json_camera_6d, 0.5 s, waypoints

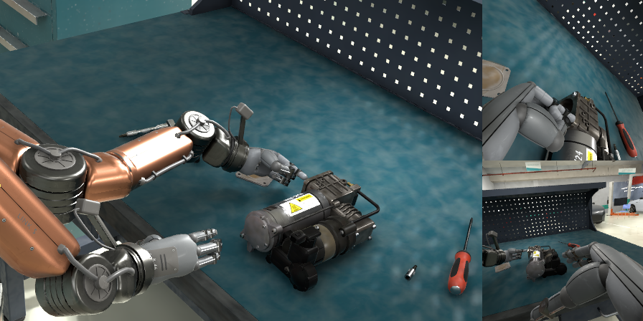R -88 111 1102, -3 -4 100, 99 -11 2, 81, tips 13 -10 103, 18 89 104, 3 90 105, -11 90 102. L 110 30 1442, 85 46 -27, -32 3 -95, 0, tips 18 -37 68, 16 -36 103, 5 -37 62, -9 -34 55. Camera 874, 9 -84 -54
{"right": {"position": [-0.088, 0.111, 1.102], "rotation": [-0.113, -0.993, -0.039, 0.993, -0.114, 0.021], "gripper": 0.081, "thumb": [0.013, -0.010, 0.103], "index": [0.018, 0.089, 0.104], "middle": [0.003, 0.090, 0.105], "ring": [-0.011, 0.090, 0.102]}, "left": {"position": [0.110, 0.030, 1.442], "rotation": [0.425, -0.889, -0.169, -0.319, 0.028, -0.947], "gripper": 0.000, "thumb": [0.018, -0.037, 0.068], "index": [0.016, -0.036, 0.103], "middle": [0.005, -0.037, 0.062], "ring": [-0.009, -0.034, 0.055]}}

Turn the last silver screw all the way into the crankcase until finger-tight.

{"right": {"position": [-0.088, 0.111, 1.102], "rotation": [-0.113, -0.993, -0.039, 0.993, -0.114, 0.022], "gripper": 0.081, "thumb": [0.013, -0.010, 0.103], "index": [0.018, 0.089, 0.104], "middle": [0.003, 0.090, 0.105], "ring": [-0.011, 0.090, 0.102]}, "left": {"position": [0.113, 0.033, 1.448], "rotation": [0.444, -0.880, -0.166, -0.311, 0.023, -0.950], "gripper": 0.000, "thumb": [0.018, -0.037, 0.067], "index": [0.014, -0.039, 0.104], "middle": [0.005, -0.036, 0.063], "ring": [-0.009, -0.034, 0.055]}}
